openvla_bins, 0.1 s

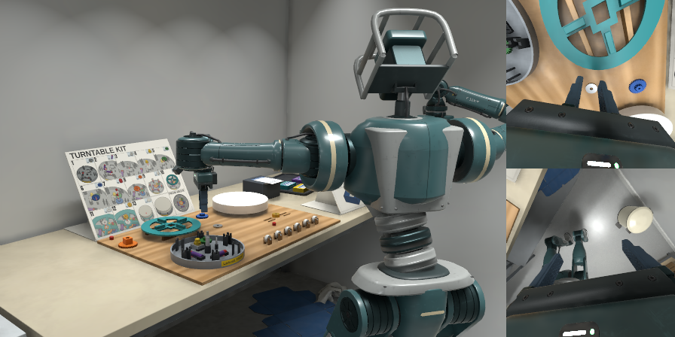R 596 -56 1625, -1 98 19, 97 -4 25, 110. L -162 126 1596, 0 98 20, -25 -19 95, 28. Base. Camera 531, 1 -98 -20

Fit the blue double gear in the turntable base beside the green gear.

128 128 128 128 128 128 255 125 128 149 128 131 129 66 128 128 128
